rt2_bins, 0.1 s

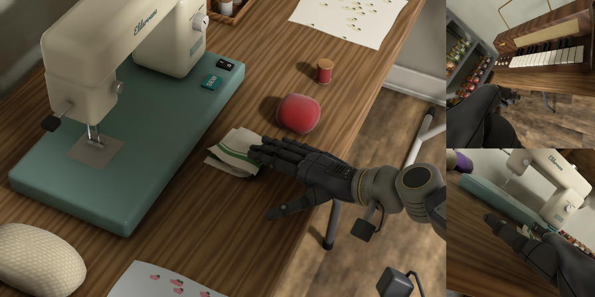R 211 -587 743, 32 -32 -89, 50 -74 44, 72, tips 106 62 67, 27 147 93, 4 151 104, -18 149 93, -40 124 84. L 420 -83 984, 0 0 -100, -100 0 0, 96, tips 15 12 123, 21 -106 124, 4 -106 125, -13 -107 122, -28 -104 102. Camera 606 113 1680, -25 -65 -72, -94 33 3

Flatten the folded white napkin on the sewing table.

0 128 127 128 128 128 128 51 129 127 127 128 128 128 128 128 128 128 128 128 128 128 128 128 128 128 128 128 128 0 128 128 128 128 128 128 128 128 128 128 128 128 128 128 128
